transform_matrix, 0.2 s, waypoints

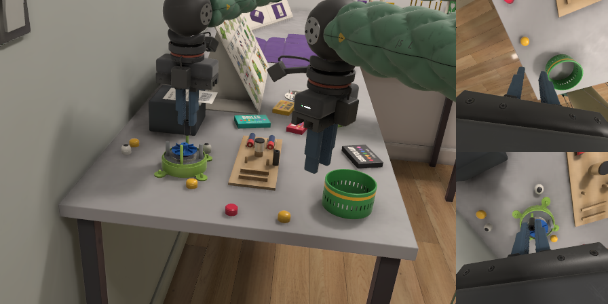R 891 -45 92, 0 0 -100, -95 31 0, 11. L 676 174 117, 0 0 -100, -69 -72 0, 27. Camera 862 858 474, -6 -89 -45, -100 4 4
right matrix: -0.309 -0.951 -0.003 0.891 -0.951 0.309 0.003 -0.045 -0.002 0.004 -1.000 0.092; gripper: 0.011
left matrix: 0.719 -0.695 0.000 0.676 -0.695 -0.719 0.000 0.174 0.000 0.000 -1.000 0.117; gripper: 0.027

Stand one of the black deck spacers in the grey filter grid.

right matrix: -0.309 -0.951 -0.004 0.892 -0.951 0.309 0.003 -0.045 -0.002 0.004 -1.000 0.087; gripper: 0.000
left matrix: 0.719 -0.695 -0.001 0.676 -0.695 -0.719 0.000 0.173 0.000 0.001 -1.000 0.117
